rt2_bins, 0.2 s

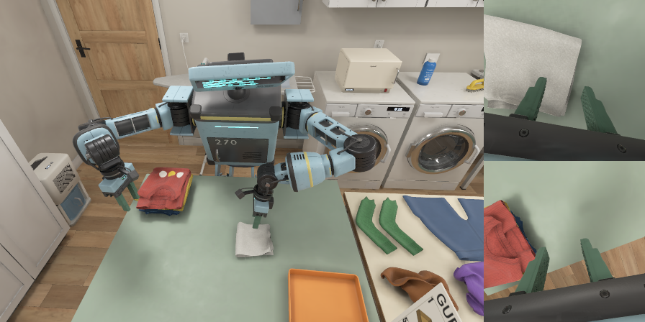R 490 -323 209, 3 14 -99, 98 -18 1, 44. L 410 88 49, 8 -17 -98, -100 -4 -8, 48. Base. Camera 1082 93 869, -78 -6 -62, -7 100 -1

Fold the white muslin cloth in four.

0 128 128 128 128 128 128 152 130 128 114 128 128 128 142 128 128 128
